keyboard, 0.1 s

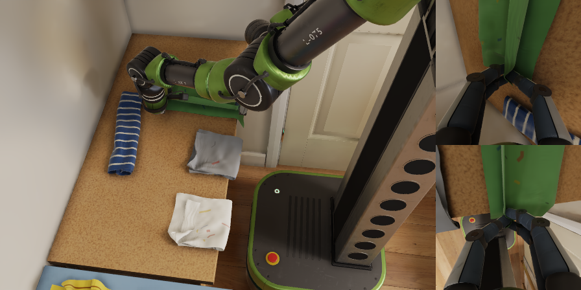R 40 911 763, -16 96 22, 14 -19 97, 0, tips 0 -5 146, 12 3 147, -12 3 147. L -179 912 805, 6 74 66, -11 67 -74, 0, tips 0 4 145, 12 -4 147, -12 -5 147. Base. Camera 1697, -2 82 57, 100 3 0

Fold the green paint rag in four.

R> f1 s2 L> a1 r1 s2
